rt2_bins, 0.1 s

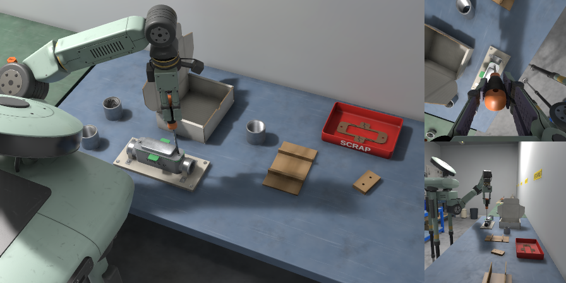R 569 -49 241, 0 0 -100, -89 -45 0, 31. Base. Camera -342 -640 1249, 61 32 -72, 43 -90 -5

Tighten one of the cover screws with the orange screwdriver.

0 128 127 128 128 130 171 255 128 128 128
